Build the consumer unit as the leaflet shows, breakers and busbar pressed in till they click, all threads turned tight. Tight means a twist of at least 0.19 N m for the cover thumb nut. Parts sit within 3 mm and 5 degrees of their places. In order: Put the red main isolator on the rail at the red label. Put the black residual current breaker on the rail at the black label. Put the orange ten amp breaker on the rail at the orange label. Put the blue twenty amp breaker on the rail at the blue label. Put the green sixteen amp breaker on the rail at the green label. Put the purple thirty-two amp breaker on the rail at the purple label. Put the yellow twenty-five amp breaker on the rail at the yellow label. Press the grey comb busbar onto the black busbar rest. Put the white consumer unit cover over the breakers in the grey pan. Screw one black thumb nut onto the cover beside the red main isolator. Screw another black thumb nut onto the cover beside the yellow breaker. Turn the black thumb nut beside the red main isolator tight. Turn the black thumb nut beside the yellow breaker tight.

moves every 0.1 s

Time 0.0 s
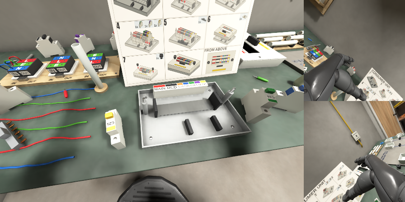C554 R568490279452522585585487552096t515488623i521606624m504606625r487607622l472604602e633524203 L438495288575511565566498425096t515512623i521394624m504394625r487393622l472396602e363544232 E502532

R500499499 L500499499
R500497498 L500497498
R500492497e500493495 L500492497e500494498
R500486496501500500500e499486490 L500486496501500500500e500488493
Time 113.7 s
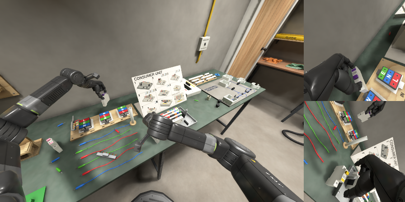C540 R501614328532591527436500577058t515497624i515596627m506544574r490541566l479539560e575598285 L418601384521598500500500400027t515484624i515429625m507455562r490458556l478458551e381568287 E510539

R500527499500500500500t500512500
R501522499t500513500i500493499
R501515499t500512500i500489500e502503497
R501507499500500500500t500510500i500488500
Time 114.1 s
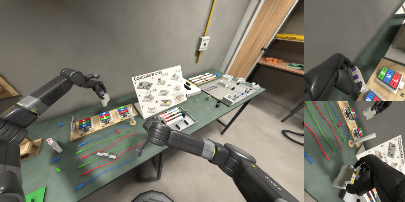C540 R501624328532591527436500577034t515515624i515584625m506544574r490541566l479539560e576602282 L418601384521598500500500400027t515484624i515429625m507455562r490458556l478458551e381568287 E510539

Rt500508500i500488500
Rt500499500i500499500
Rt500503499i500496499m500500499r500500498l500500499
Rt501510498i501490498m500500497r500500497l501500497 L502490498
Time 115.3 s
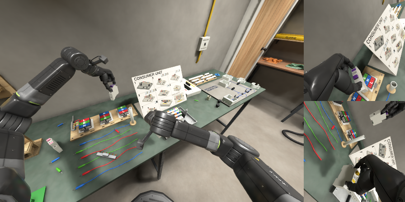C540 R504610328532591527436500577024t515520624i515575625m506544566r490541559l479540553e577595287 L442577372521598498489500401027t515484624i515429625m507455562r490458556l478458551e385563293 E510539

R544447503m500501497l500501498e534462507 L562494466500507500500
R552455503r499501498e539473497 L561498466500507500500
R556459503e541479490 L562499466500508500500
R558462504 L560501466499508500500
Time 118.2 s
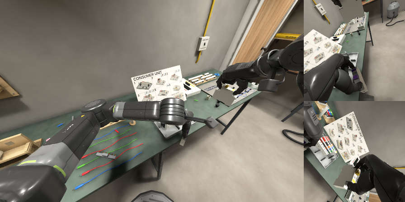C540 R578558335532591527436500577025t514520624i515575625m506545563r490543556l478542551e620565267 L539599314519598489450500413027t514484624i515429625m507455562r490457556l478458551e443574318 E510539

B500499501
B501496505
L499499500 B502489513
R500499500 B504482523
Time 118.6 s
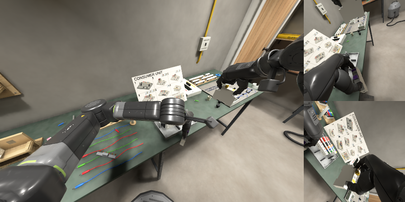C540 R578557335533591527436500577025t514520624i515575625m506545563r490543556l478542551e621565267 L539599314519598490450500413027t514484624i515429625m507455562r490457556l478458551e444574318 E510539

L501499500500500501500 B506474532
L502499499 B508468539
B509461546
B511456553
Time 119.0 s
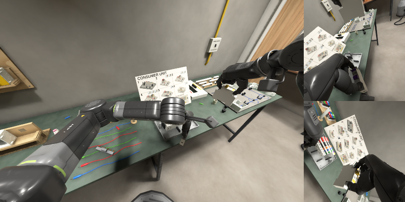C540 R578558335532591527436500577025t514520624i515575625m506545563r490543556l478542551e622565269 L539599314518598489450500413027t514484624i515429625m507455562r490457556l478458551e445574317 E510539

B512451560
B513448565
B515444570
B516441573
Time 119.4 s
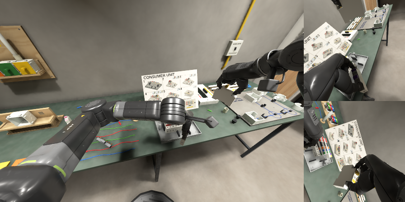C540 R578558335532591527436500577025t514520624i515575625m506545563r490543556l478542551e620565268 L539599314518598490450500413027t514484624i515429625m507455562r490457556l478458551e444574318 E510539

R499499500 Lt502483497 B517438576
B517436578
B518435580
B518436579
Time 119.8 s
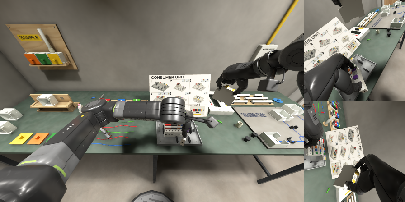C540 R578558335532591527436500577025t514520624i515575625m506545563r490543556l478542551e620565268 L539599314518598490450500413027t515484624i515429625m507455562r490457556l478458551e443574318 E510539

B518437578
B517439576
B515442573
B514444569
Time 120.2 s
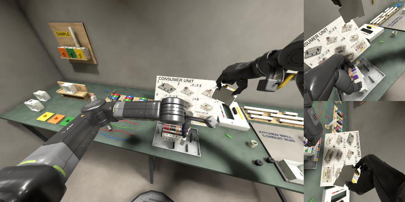C540 R577558335532591527436500577025t514520624i515575625m506545563r490543556l478542551e619565267 L538599314518598489450500413027t515484624i515429625m507455562r490457556l478458551e443574318 E510539

B514447565
B512452558
B511458552
B509463545
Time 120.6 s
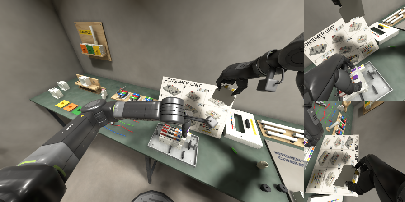C540 R577558335532591527436500577025t514520624i515575625m506545563r490543556l478542551e619565268 L538599314518598489450500413027t515484624i515429625m507455562r490457556l478458551e442574318 E510539

B507469538
B505476530
Rt500516497i503484498 B504483521
B502489513
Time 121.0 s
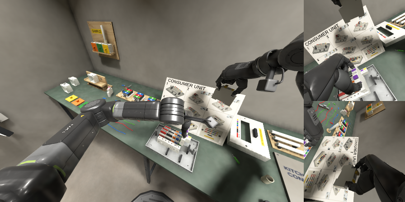C540 R577558335532591527436500577025t514520624i515575625m506545563r490543556l478542551e619565267 L538599314518598489450500413027t515484624i515429625m507455562r490457556l478458551e442574318 E510539

hold
hold
hold
hold
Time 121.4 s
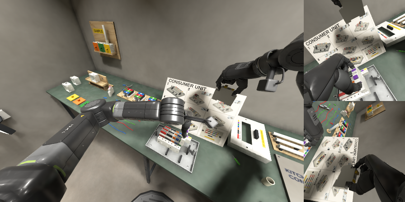C540 R577558335532591527436500577025t513520624i517575626m506545563r490543556l478542551e620565267 L538599314518598489450500413027t515484624i515429625m507455562r490457556l478458551e443574318 E510539

hold
L504510497
L507522494500501499500
Rt502516497i500484497 L509532492
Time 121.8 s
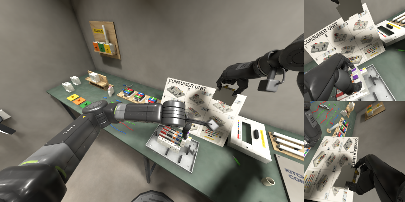C540 R578558335532591527436500577025t513520624i517575626m506545563r490543556l478542551e620565267 L540603313518598489450500413027t515484624i515429625m507455562r490457556l478458551e444577317 E510539

L508534493500501499500
L503532496500501499500
R498498499 L498528500
L495522502
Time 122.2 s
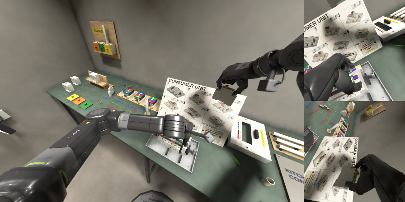C540 R578558335532591527436500577025t514520624i515575626m506545563r490543556l478542551e620565267 L542615312519598489449500414027t515484624i515429625m507455562r490457556l478458551e444585314 E510539

Rt503516497 L495517502e493506497
L497510500
hold
L499499499
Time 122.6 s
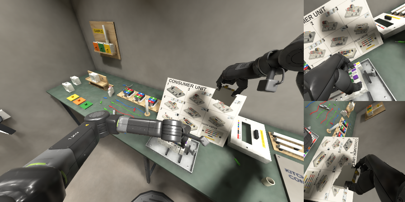C540 R578558335532591527436500577025t515520624i515575626m506545563r490543556l478542551e620565267 L541622313519598489449500414027t515484624i515429625m507455562r490457556l478458551e442587313 E510539

hold
hold
L497499500
L496500500
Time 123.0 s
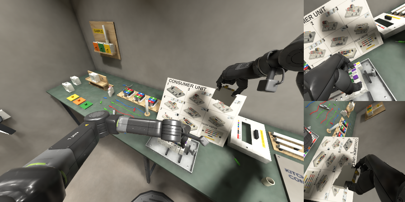C540 R578558335532591527436500577025t515520624i515575626m506545563r490543556l478542551e620565267 L541622313519598489449500414027t515484624i515429625m507455562r490457556l478458551e442587313 E510539

L495501500
L497502499
L498503499
L498505499
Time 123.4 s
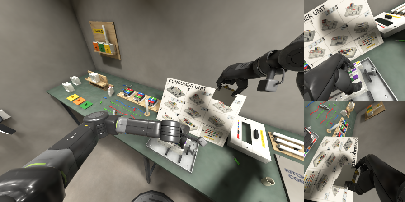C540 R577558335532591527436500577025t515520624i515575626m506545563r490543556l478542551e620565267 L540623313519598489449500414027t515484624i515429625m507455562r490457556l478458551e441587313 E510539

Rt500516497 L498505499
L498505499
L498507499
L498509499
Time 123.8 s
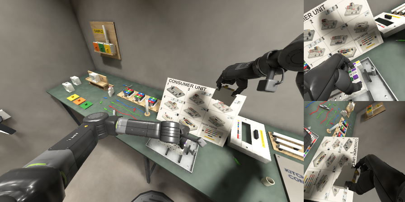C540 R578558335532591527436500577025t514520624i515575626m506545563r490543556l478542551e620565268 L541624313520597489449501414027t515484624i515429625m507455562r490457556l478458551e441588313 E510539

L497511498500500501500
L497512498
L497514497
L497515498
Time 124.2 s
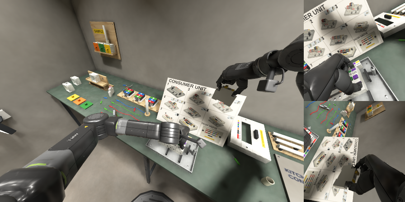C540 R578558335532591527436500577025t514520624i515575626m506545563r490543556l478542551e620565268 L541624313520597490448502414027t516484624i515430625m507455562r490457556l478458551e441589313 E510539

L496517497
L496519497
L496521497
L499499501500500500500
hold
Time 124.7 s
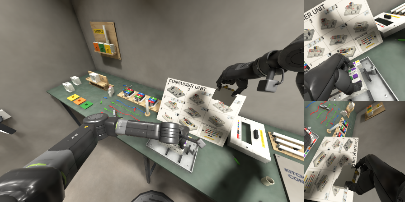C540 R578558335532591527436500577025t514520624i515575626m506545563r490543556l478542551e620565268 L541625313520597490448502415026t516483624i515428625m507455562r490457556l478458551e441589313 E510539

hold
hold
Lt501484498i502515497
hold
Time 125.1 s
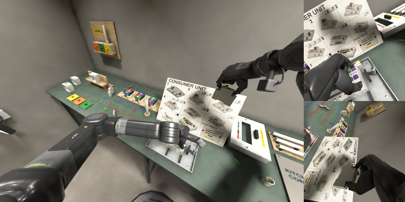C540 R578558335532591527436500577025t514520624i515575626m506545563r490543556l478542551e620565267 L540624313520597489448501415027t516484624i515429625m507455562r490457556l478458551e440589312 E510539

Lt501483497
L499499499
L499498499
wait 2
L498499498t501485498i502515496
Lt501486498i502514497
L498500497i502513497
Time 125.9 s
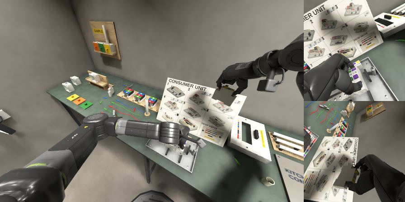C540 R578558335532591527436500577025t514520624i515575626m506545563r490543556l478542551e620565267 L540624313520597490448502415027t516483624i515429626m507455562r490457556l478458551e440589312 E510539

L497499497t501487498
Li501513497
Lt500489499
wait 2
L498501498t500495499i501507499
Lt500500499i500501500
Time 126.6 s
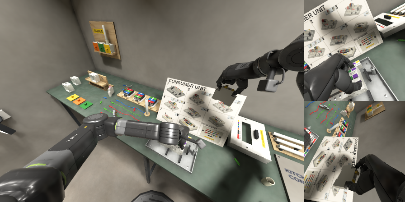C540 R577558335532591527436500577025t514520624i515575626m506545563r490543556l478542551e620565267 L540624312520597490448502415026t516482624i515427626m507455562r490457556l478458551e440589312 E510539

L498501498t500501500i500499500
R498496499500499500500 L498501498t500502500i500499500
R498486497500495500500 L498500498t500503500i500499500
R497473492500489500500 L498498499t500504500i500499500
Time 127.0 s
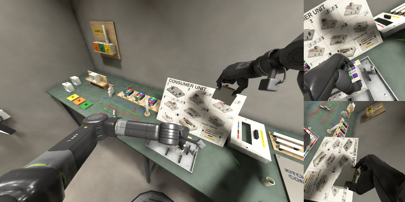C540 R577556335532591527435500576025t514520624i515575626m506545563r490543556l478542551e620564268 L540624312520597490448502415029t516483624i514424626m507455562r490457556l478458551e440589312 E510539

R492466481500483500500 L499494499t500510500i501491499m500501504r500502503l501502502
R486468469500479500500e507480493 L499488499t500514500i501485499m500502507r500501503l500501503
R481481461500477500500e511487486 L498477500t500516500i501483499m500501508r500502507l501502505
R480495459500477500500 L495466504501498499500t500509500i500490500m500500506l500501504
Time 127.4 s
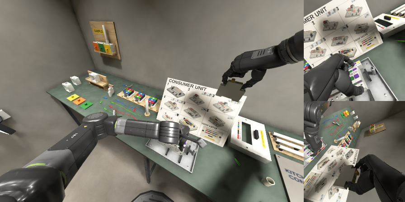C540 R573545325524591535417500556025t514520624i515575626m506545563r490543556l478542551e622558266 L540621312520597490448501414050t516498624i515409625m507457569r490459560l478460554e440588313 E510539

R479511463500477500500 L486458514503495497500m500500505r500500503e489479508
R480519469500477500500 L475456526505492494500t499500500r500500502l500500502e475479506
R481524475499476500500 L461465536507490493500t499499500r500500502e458483501
R482525479499476500500 L452479539508489494500i500501500l500500502
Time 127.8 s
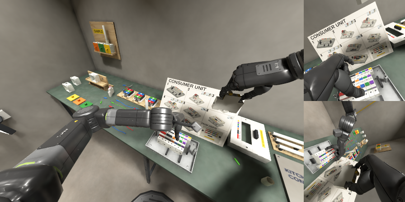C540 R566550314514590540405500532025t514520624i515575626m506545563r490543556l478542551e624564261 L533606319525597496455508411056t515502624i515405625m507457574r490459564l478460558e431580315 E510539

R484526482499476500500 L447493538508488495500
R485528484500477500500 L444502535509487495500l501500501
R487529487500477501500 L442507533509485495500
R488530490500476500500 L441509531508484496500e449503473
